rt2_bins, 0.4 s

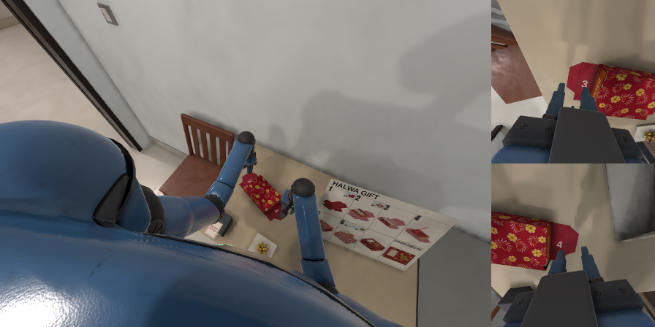R 413 -35 85, 1 3 -100, -12 -99 -3, 32. L 535 222 73, -2 -4 -100, -46 -89 4, 32. Base. Camera 94 30 866, 49 23 -84, 42 -91 0

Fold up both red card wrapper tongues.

0 123 129 119 129 129 76 168 128 128 126 128 128 130 168 128 128 128
